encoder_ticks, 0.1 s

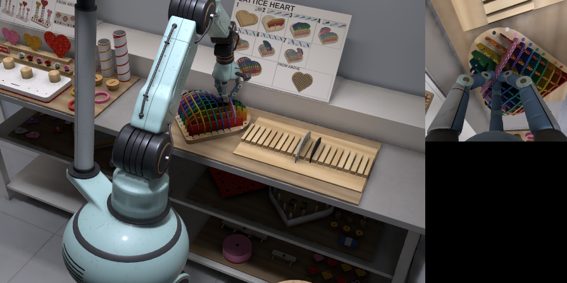R joints -31 33 89 -12 48 -123, 470 274 887, 7 -3 -100, -94 32 -8, 1, tips 0 -10 147, 5 5 146, -6 5 145. Torso joints 231. Base. Camera -546 -914 1906, 49 62 -61, 78 -62 0
1695,2420,3063,1915,2593,649,1,0,-10,147,5,5,146,-6,5,145,231,0,0,2048

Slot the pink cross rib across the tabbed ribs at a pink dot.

1695,2421,3062,1914,2593,650,4,0,-12,147,7,6,146,-8,6,145,231,0,0,2048
